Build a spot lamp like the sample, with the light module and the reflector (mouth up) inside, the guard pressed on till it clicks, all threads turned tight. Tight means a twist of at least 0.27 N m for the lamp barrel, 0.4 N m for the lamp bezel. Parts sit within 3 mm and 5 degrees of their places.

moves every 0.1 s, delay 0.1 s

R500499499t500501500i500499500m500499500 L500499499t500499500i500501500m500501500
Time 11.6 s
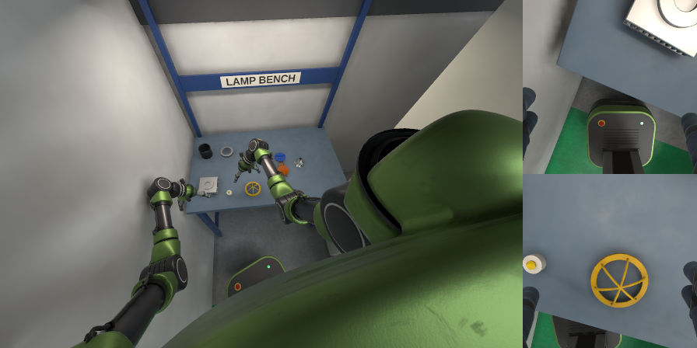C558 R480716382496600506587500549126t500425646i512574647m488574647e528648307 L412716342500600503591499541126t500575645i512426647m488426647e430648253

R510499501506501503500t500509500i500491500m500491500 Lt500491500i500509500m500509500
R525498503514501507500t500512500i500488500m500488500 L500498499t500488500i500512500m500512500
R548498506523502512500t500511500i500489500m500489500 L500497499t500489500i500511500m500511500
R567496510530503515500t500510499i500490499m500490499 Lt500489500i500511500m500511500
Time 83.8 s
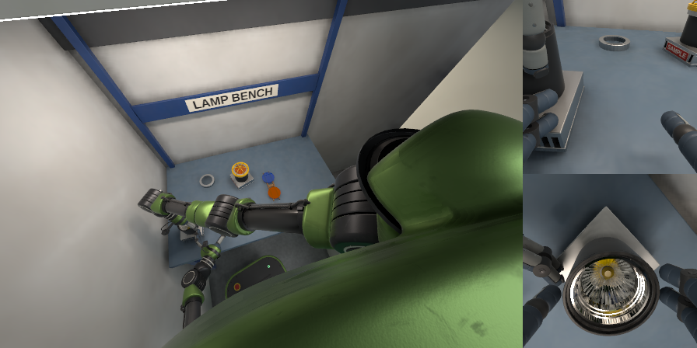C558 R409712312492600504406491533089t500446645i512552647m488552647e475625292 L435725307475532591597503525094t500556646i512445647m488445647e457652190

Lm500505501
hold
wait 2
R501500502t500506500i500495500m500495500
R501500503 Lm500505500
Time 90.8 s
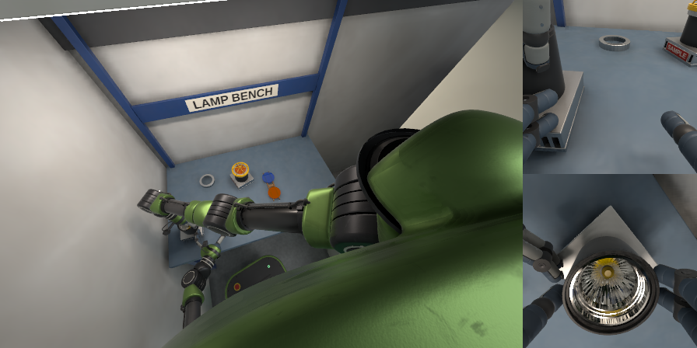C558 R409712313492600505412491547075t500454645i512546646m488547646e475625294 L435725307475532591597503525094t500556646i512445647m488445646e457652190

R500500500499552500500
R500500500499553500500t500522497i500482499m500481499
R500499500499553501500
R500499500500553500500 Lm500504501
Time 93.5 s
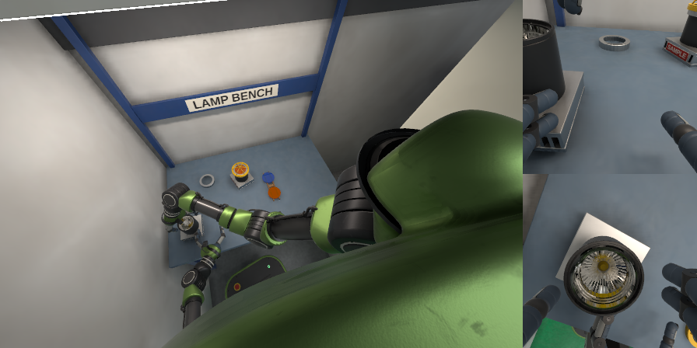C558 R413704315493598516569493572093t500445645i512555647m488554647e513651284 L436725307475532591597503525094t500556646i512445647m488446646e457652190

R578496531521508532500i500499500
R581499534518508529500
R582502536513507524500 L501506498m500504501
R582505537509507520500
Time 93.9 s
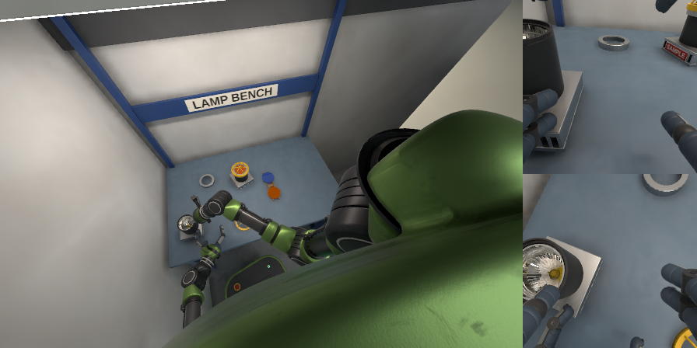C558 R437702325462584539576505565092t500445645i512554646m488554647e547656268 L435725307475532591597503525095t500556646i512445647m488444646e456652190

R582508538504508514500
R582510539500508510500 Lm500506501
R581512539495508504500 L500507498
R580513539491508500500
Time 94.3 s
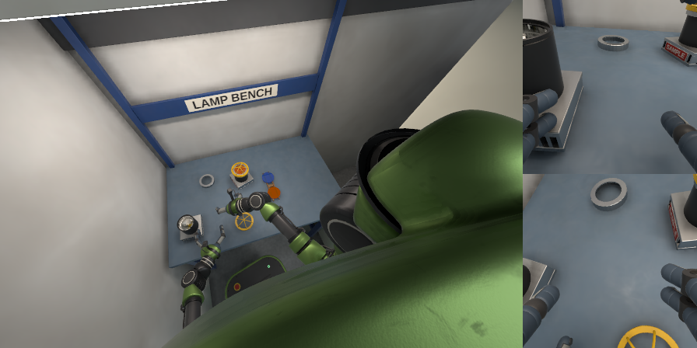C558 R465704339451575545579516559092t500445645i512554646m488554647e553654252 L435725307475532591597503525094t500556646i512445647m488444646e456652190

R578515539487508494500
R577517539483508489500 Lm500506501
R575521539478508483500
R572524537475509478500
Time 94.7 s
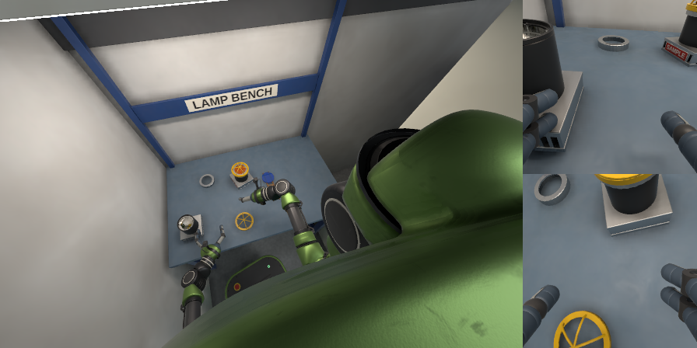C558 R492709351460584536585519549092t500445645i512554646m488554647e543656258 L435725307475532591597504525094t500556646i512445647m488445647e456652190

R564528534473509474500
R555531530473509473500
R538529521478508477500
R522524513485506483500
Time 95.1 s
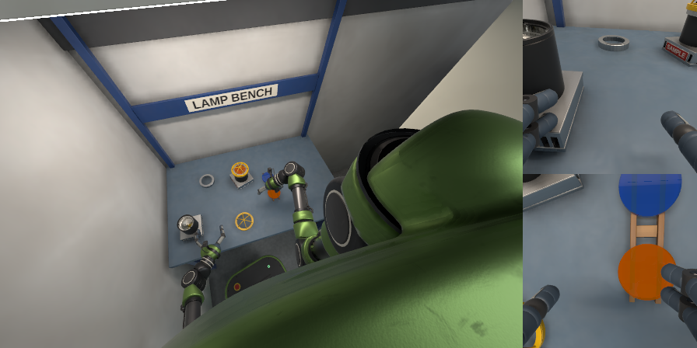C558 R514719361488599510593508535092t500445645i512554646m488554647e541657279 L435725307475532591597504525094t500556646i512445647m488444647e456652190

R509515505492503491500 Lm500506501
R502507501497501496500 L501506498
hold
Lm500507501
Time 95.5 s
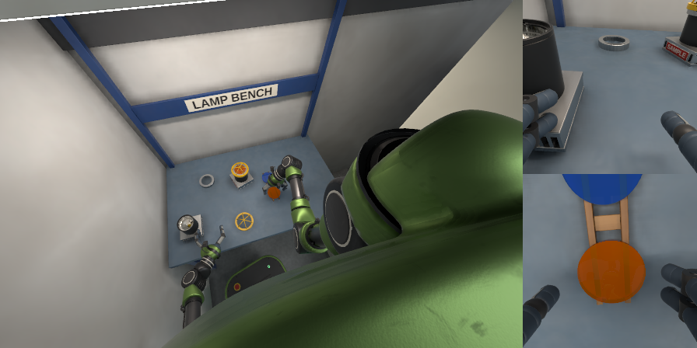C558 R518724363499600500595501531092t500445645i512554646m488554647e540656284 L435725307475532591597504525094t500556646i512445647m488444646e456652190

hold
hold
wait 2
R499501500
hold
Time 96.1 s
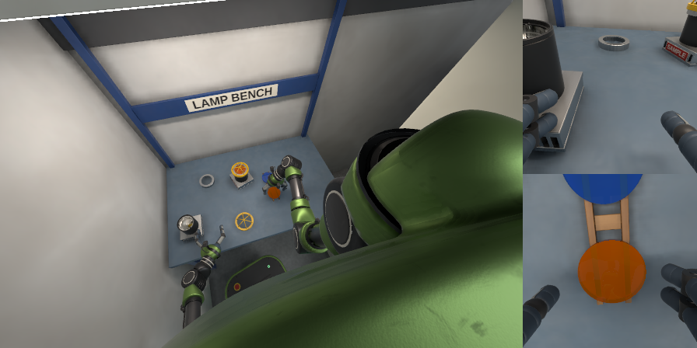C558 R518725363500600500595500531092t500445645i512554646m488554647e540656284 L435725307475532591597504525094t500556646i512445647m488444646e456652190

hold
Lm500508501
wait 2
R500508501t500503500i500498500m500499500
R501517502500500499500t500509501i500494501m500495501
R501520502t500503500i500498500m500499500
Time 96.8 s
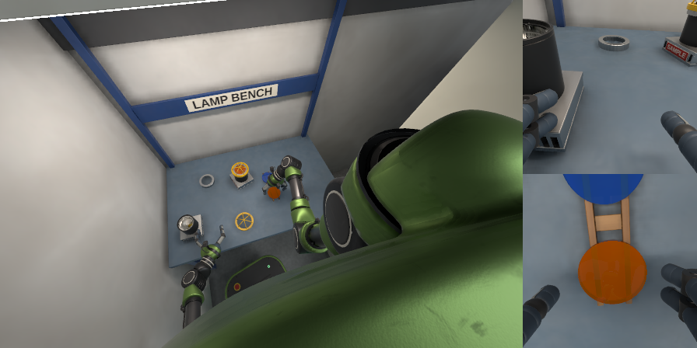C558 R518726364500600500595500531090t500446645i512553646m488554647e540656285 L435725307475532591597504525094t500556646i512445647m488444646e456652190

R500517501t500509500i500493500m500493500
R500510501t500498500i500501500m500499500
Rt500497500i500501500
R500501500m500502500
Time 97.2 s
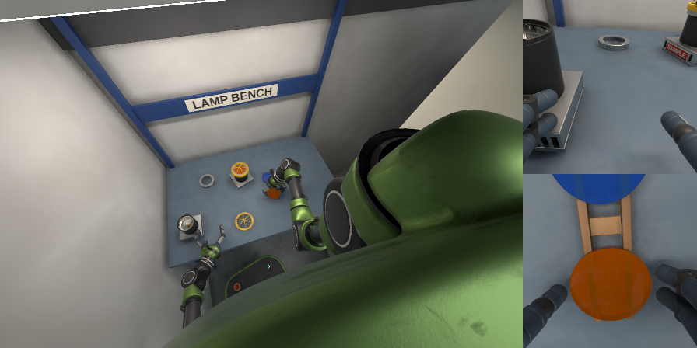C558 R518732364500600500595500531081t500452646i512549647m488549647e540656286 L435725307475532591597504525094t500556646i512445647m488444646e456652190

Lm500509502
hold
Rt500504500i500496500m500497500 Lm500509501
R499500500t500505500i500495500 Lm500509501
Rt500505500m500496500
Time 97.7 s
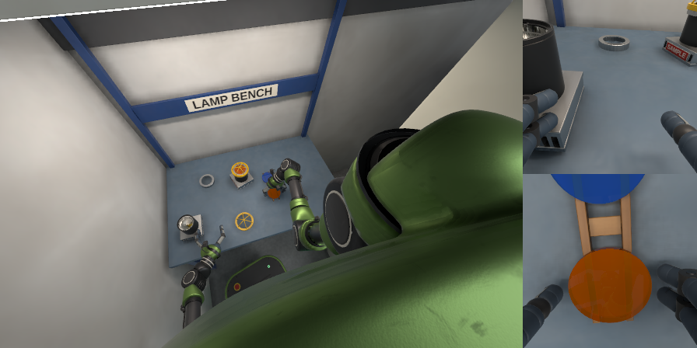C558 R519732364500600500595500531083t500450646i512549647m488550647e540656286 L435725307475532591597504525094t500556646i512445647m488445647e456652190

R498500499t500505500i500495500m500496500 L501506498
R499500499500499500500t500505500i500495500m500496500
Rt500505500i500495500m500496500
R500500500500500500500t500501500i500500499m500496500
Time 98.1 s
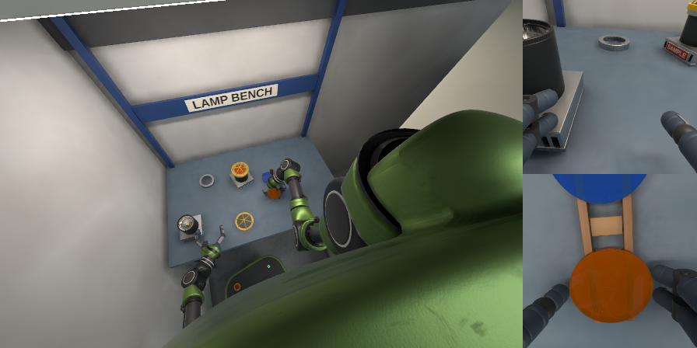C558 R518732364500600500595500532073t500455646i512544647m488545647e540656286 L435725307475532591597504525094t500556646i512445647m488445647e456652190

Rm500496500
Rt500501500i500499500m500500499
Rt500506500i500496501m500498500
R499498500t500510499i500492500m500494499
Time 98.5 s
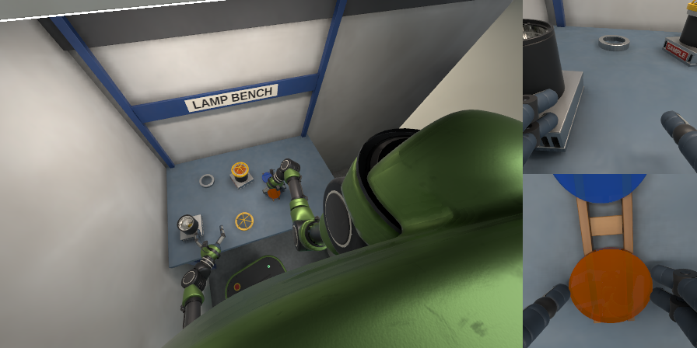C558 R518732364500600500595500532072t500456646i512544646m488544647e540656286 L435725307475532591597504525094t500556646i512445647m488445647e456652190

R499491500t500513499i500491500m500491500 Lm500509500
R497481499500499500500i500490499
R485472493500495500500t500512499i500489499m500490499
R470466485500491500500
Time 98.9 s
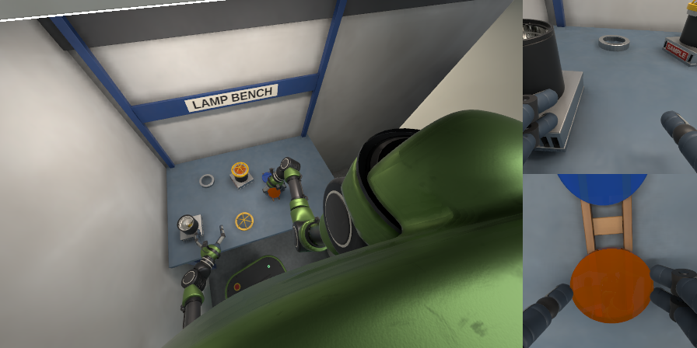C558 R517727363500600500594500533069t500457645i512544647m488544647e540656284 L435725307475532591597504525094t500556646i512445647m488445646e456652190

R451465476500487500500
R438466471500486500500
R429469468500486500500 Lm500510501
R426472466499486501500
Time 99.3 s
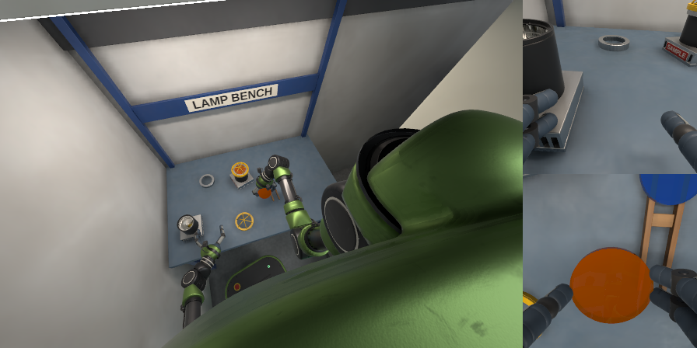C558 R498715355501600501588499548069t500457645i512543646m488543647e539656281 L435725307475532591597503525094t500556646i512445647m488445646e456652190

R425475465499487501500
R425476464499487501500
R424478464499487501500 Lm500510502
R424479464499487501500
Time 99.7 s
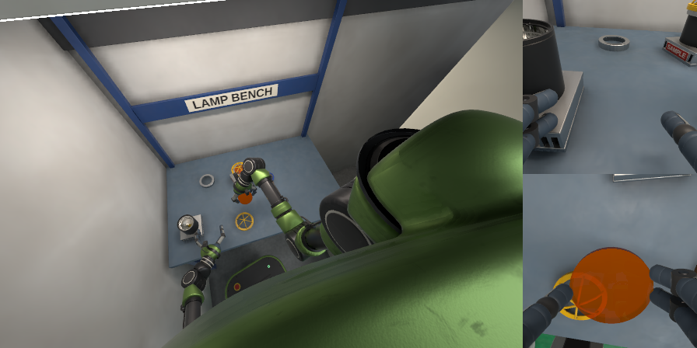C558 R472706342501600500579499561069t500457645i512543646m488543646e534656282 L435725307475532591597504525094t500556646i512445647m488445646e456652190

R423481465499487501500
R423482465500488501500
R422484465500487501500
R422487464500487501500
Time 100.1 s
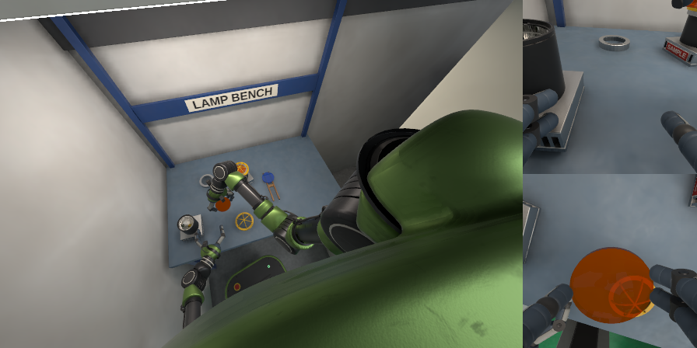C558 R446700330501600501569499572069t500457645i512543646m488543646e523654288 L435725307475532591597504525094t500556646i512445647m488445647e456652190

R421490464499486501500 Lm500509501
R423495465499486501500
R429502468499486501500
R439510472500487501500
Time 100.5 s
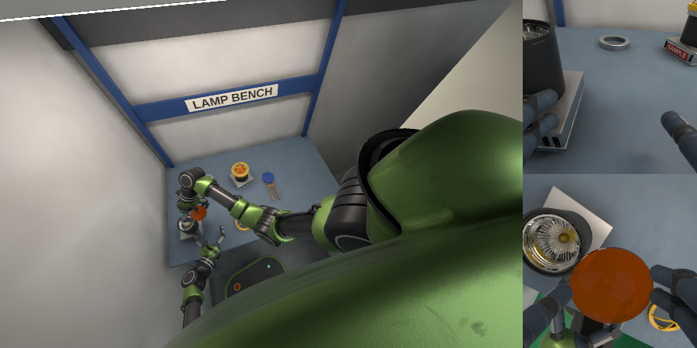C558 R419698318501600500556499583069t500457645i512543646m488543646e504647292 L435725307475532591597504526094t500556646i512445647m488446647e457652190

R458515481500489501500
R476516489500492501500 Lm500508501
R491512496
hold
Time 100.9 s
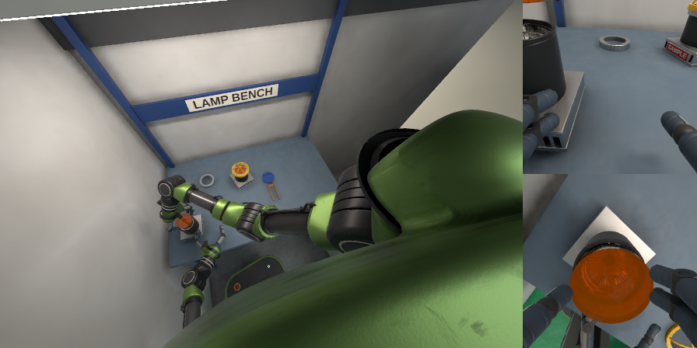C558 R408703313501600500546499589069t500457645i512543646m488543646e495641293 L435725307475532591597504525093t500556646i512445647m488446647e457652190

Lm500507501
hold
hold
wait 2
R501499501 Lm500507500
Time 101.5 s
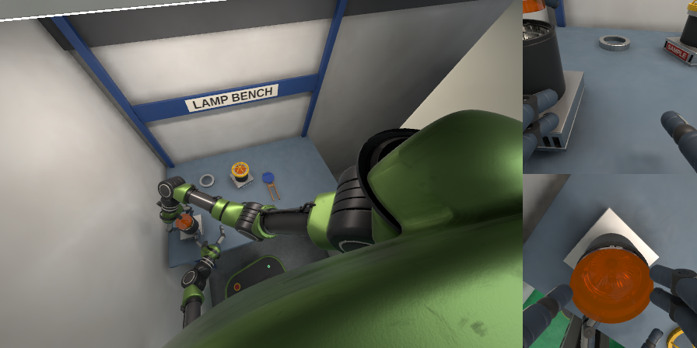C558 R408704313500600500546500589069t500457645i512543646m488543646e494641293 L435725307475532591597504525094t500556646i512445647m488446647e457652190

R502499501
hold
Lm500507501
hold
Lm500506501
hold
R501501500
R501503499
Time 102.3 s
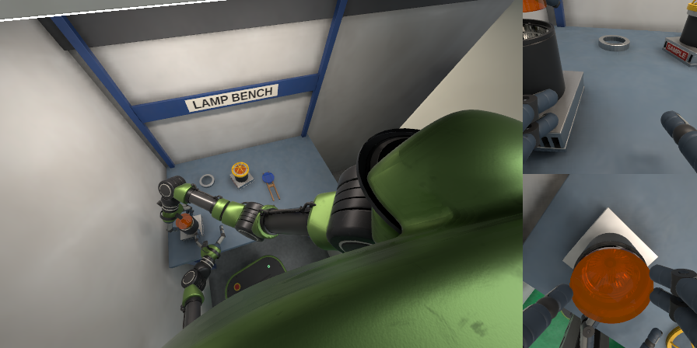C558 R408703313500600500546500589069t500457645i512543646m488543646e495641293 L435725307475532591597503525094t500556646i512445647m488445646e457652190

R502505499
R502506499
R501507499
R501507500 Lm500506502
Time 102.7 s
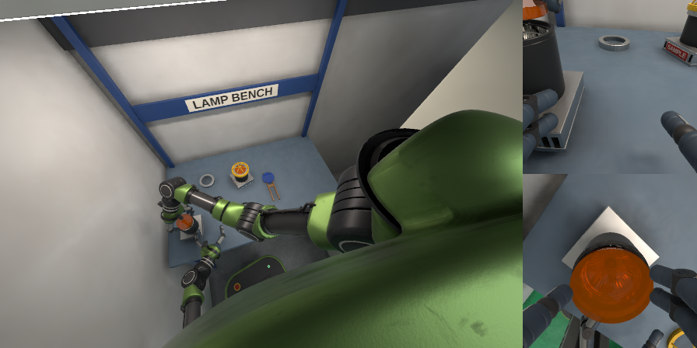C558 R408705313500600500546500589069t500457645i512543646m488543646e495641293 L435725307475532591597503525094t500556646i512445647m488445646e457652190

R500506500
R500504500
R500503500
R501503500 Lm500506501
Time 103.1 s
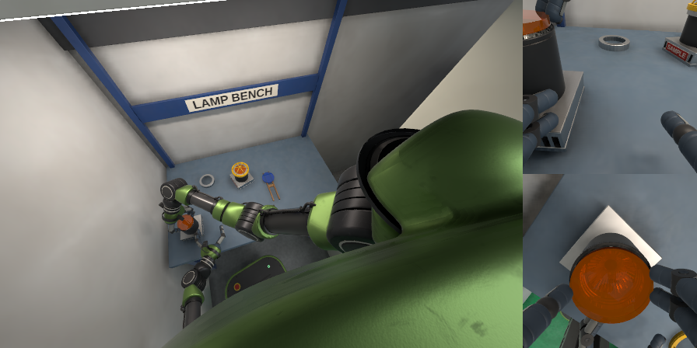C558 R408707313500600500546500589069t500457645i512543646m488543646e494641293 L435725307475532591597503525094t500556646i512445647m488445647e457652190

R501503500
R501503500
R500503500
R500503500
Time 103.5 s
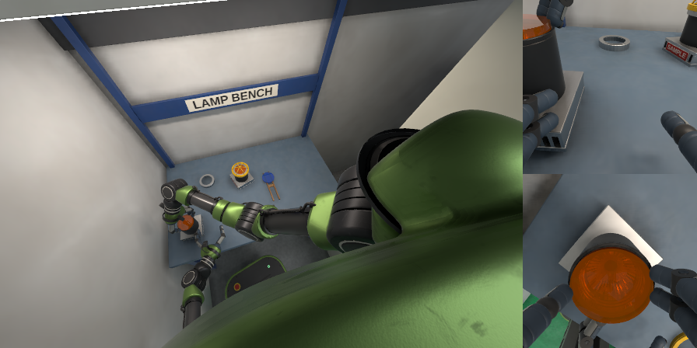C558 R408708313500600501546500589069t500457645i512543646m488543646e494641293 L435725307475532591597504525094t500556646i512445647m488445647e456652190

R500500500 Lm500506500
R501500500
Lm500506500
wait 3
R501499500t500511499i500491499m500492500 L503496497498500495500t500498500i500501500m500507501
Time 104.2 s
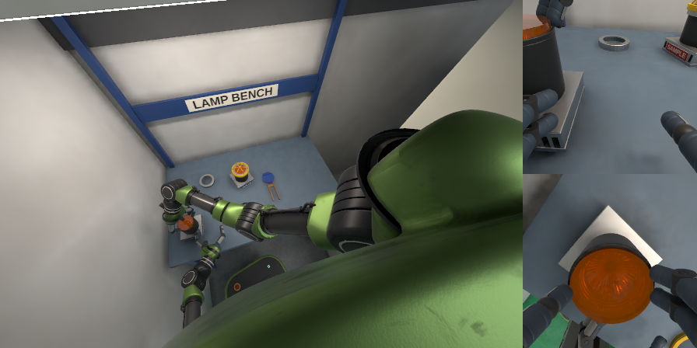C558 R408708313500600501546500589069t500457645i512543646m488543646e494641293 L435725307475532591597503525094t500556646i512445647m488445646e457652190

Rt500505500i500496500m500496500 L505486494495500494500m500504501
Rt500499500i500501500m500501500 L511473487487501493500t500492501i500506501m500507501
R501496500t500498500i500502500m500502500 L514461481480501493500t500485500i500511500m500510500
R502486499501500501500t500497500i500503500m500503500 L516457477475501493500t500482500i500514500m500513500
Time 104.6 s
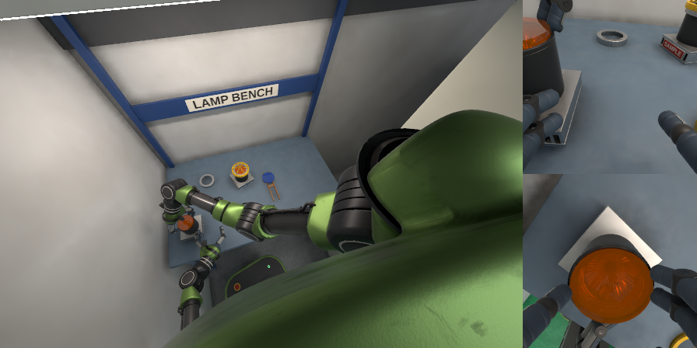C558 R409708312500600500546500589072t500456645i512545646m488545646e495641293 L439718303479546586597500524081t500549646i512450647m488452647e460648181

R506475501503501503500t500496500i500504500m500504500 L513459477474501493500t500503499i500499499m500497499
R520468508508505507500t500490500i500509500m500509500 L509468482476501494500
R538469518513510512500t500486500i500513500m500513500 L506477486479500495500
R560480529517513517500 L504487492486500497500t500505500
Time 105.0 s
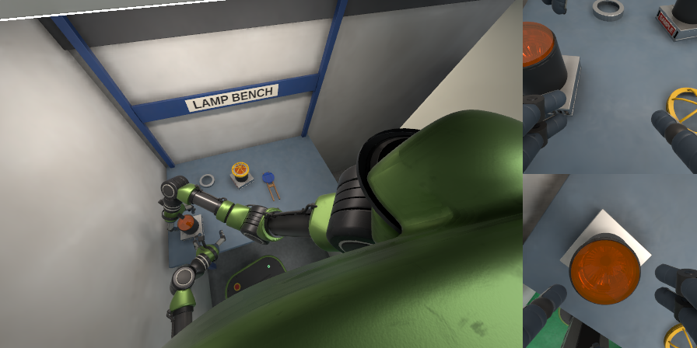C558 R414699316493599508551496586089t500447646i512553647m488553647e505647290 L442706296484570570597500522083t500550645i512450646m488451646e461645174

R575494536519515520500i500506500m500506500
R583507540520515522500
R583515541519515522500
R579520539518513522500
